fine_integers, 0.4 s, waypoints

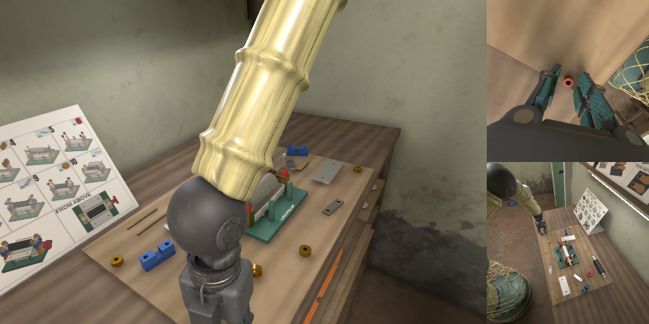R 663 100 34, 0 0 -100, -100 -7 0, 34. Base. Camera 519 302 464, 38 -79 -48, -91 -40 -5
66311,9958,3434,-23006,21342,-4,3388,0,0,0

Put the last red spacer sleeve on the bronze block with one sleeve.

66311,9958,2834,-22999,21330,-25,3387,8,2,-3
